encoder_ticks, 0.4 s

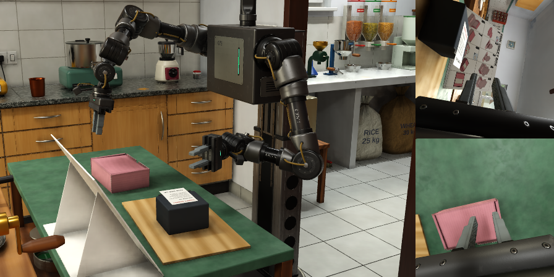R joints 108 -2 -127 72 -55 18 -15, 637 -55 178, 17 1 -98, 3 -100 0, 30. L joints -6 26 -42 129 77 -18 -102, 461 359 157, 90 43 0, 0 0 100, 30. Torso joints 761. Base. Camera 1121 1677 618, -46 -85 -26, -88 47 0
3276,2028,601,2871,1417,2257,1881,30,1983,2343,1565,3518,2920,1838,882,30,761,0,0,2048

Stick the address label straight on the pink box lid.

3276,2027,601,2870,1417,2257,1881,30,1979,2328,1630,3319,2801,1880,1078,30,761,0,0,2048
